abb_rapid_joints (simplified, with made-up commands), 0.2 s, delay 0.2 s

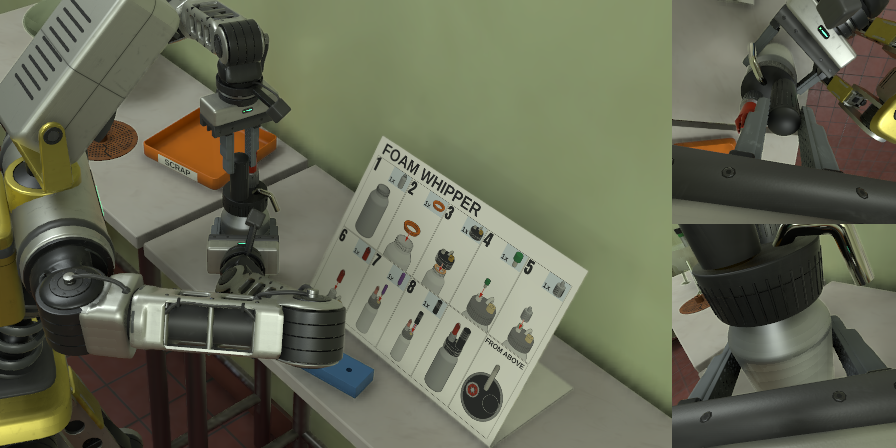R joints 95 28 -125 125 133 30 130, 354 98 108, 28 94 -19, 96 -28 0, 79. L joints 111 30 -77 109 116 -105 -170, 340 80 254, 0 0 -100, -96 -26 0, 28. Torso joints 426. Base. Camera -15 -1306 1262, 28 74 -62, 95 -31 5
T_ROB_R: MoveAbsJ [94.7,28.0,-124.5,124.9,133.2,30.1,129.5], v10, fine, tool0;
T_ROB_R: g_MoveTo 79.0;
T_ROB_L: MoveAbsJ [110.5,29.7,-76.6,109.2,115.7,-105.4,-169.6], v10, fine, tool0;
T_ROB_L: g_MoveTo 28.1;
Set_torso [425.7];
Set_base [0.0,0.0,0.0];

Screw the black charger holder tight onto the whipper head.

T_ROB_R: MoveAbsJ [94.8,28.1,-124.5,125.0,133.1,30.0,129.5], v10, fine, tool0;
T_ROB_R: g_MoveTo 70.0;
T_ROB_L: MoveAbsJ [110.7,29.7,-76.6,109.5,115.3,-105.3,-169.4], v10, fine, tool0;
T_ROB_L: g_MoveTo 43.1;
Set_base [-0.2,-0.1,0.0];
